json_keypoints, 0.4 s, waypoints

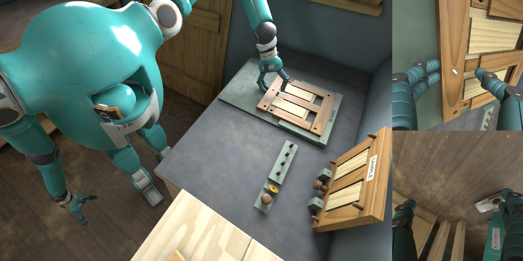R -34 -403 358, 23 4 -97, -78 61 -16, 126, tips 0 -75 146, 12 74 147, -12 74 147. L 363 534 894, 45 8 -89, 88 14 46, 54, tips 0 36 146, 12 -35 146, -12 -35 147. Base. Camera 540 -124 1461, -39 39 -83, 72 70 -1
{"right": {"points": [-62.0, -408.1, 474.1, 22.9, -447.1, 369.2, -90.8, -358.4, 345.9], "thumb": [0.0, -74.9, 145.6], "index": [11.5, 73.7, 146.7], "middle": [-11.5, 73.6, 146.7]}, "left": {"points": [309.0, 524.9, 1001.2, 395.5, 539.4, 911.3, 330.8, 528.8, 877.6], "thumb": [0.0, 35.7, 145.9], "index": [11.5, -34.9, 146.3], "middle": [-11.5, -35.3, 146.8]}, "base": [0.0, 0.0, 0.000]}

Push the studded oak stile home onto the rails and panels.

{"right": {"points": [-63.1, -408.2, 473.9, 22.7, -447.2, 369.7, -90.7, -358.4, 345.5]}, "left": {"points": [319.7, 527.9, 1001.6, 405.6, 542.0, 911.1, 340.8, 531.3, 877.9], "index": [11.5, -34.4, 146.0], "middle": [-11.5, -34.7, 146.8]}, "base": [-0.1, 0.0, 0.000]}
